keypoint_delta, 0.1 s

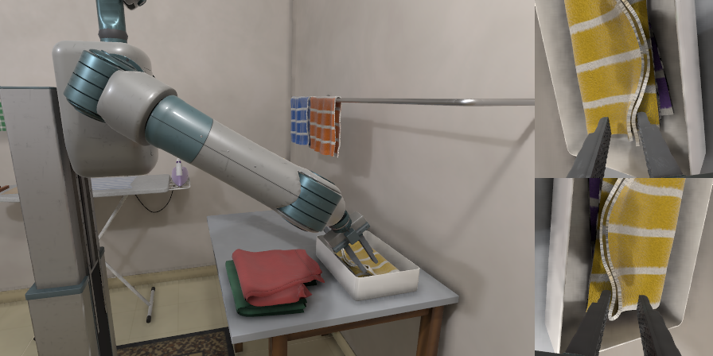R 313 506 927, 56 82 14, 80 -57 20, 35. L 271 507 1097, 56 82 14, -79 58 -20, 35. Base. Camera 1392, 0 24 97, 100 0 0

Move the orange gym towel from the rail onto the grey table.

R486476496497502499504497501 L486476496497502499504497501 B500500500
